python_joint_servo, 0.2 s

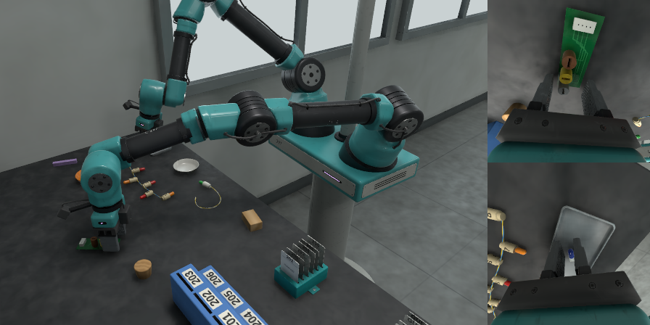R joints 10 37 120 -77 29 112, 594 -370 30, 14 -19 -97, -79 -62 1, 18. L joints -13 81 29 -20 74 -14, 854 83 24, 1 0 -100, -55 -84 0, 50. Camera 995 898 693, -47 -72 -51, -84 54 0
right.servo_j([0.181, 0.651, 2.099, -1.351, 0.514, 1.948])
right.gripper.move(0.018)
left.servo_j([-0.221, 1.421, 0.511, -0.354, 1.298, -0.249])
left.gripper.move(0.050)

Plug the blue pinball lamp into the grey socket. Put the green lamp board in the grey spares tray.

right.servo_j([0.189, 0.662, 2.101, -1.381, 0.507, 1.974])
left.servo_j([-0.218, 1.427, 0.521, -0.357, 1.284, -0.248])
